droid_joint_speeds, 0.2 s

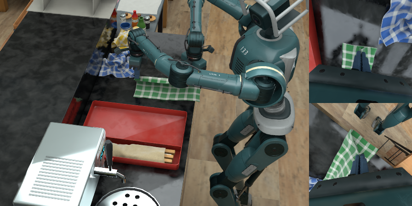R joints 116 13 -105 115 110 -72 45, 321 8 76, 0 0 -100, -77 64 0, 3. L joints 96 4 -94 55 96 -91 -133, 567 13 70, 1 0 -100, -6 -100 0, 3. Torso joints 416. Base. Camera 271 1597 1359, 10 -73 -67, -99 -14 1

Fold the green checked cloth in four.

[-0.08, -0.13, -0.05, -0.05, -0.09, 0.07, 0.08, 0.97, -0.06, 0.11, -0.02, 0.13, -0.05, 0.06, 0.02, 0.97, 0.000, 0.000, 0.000, 0.00]
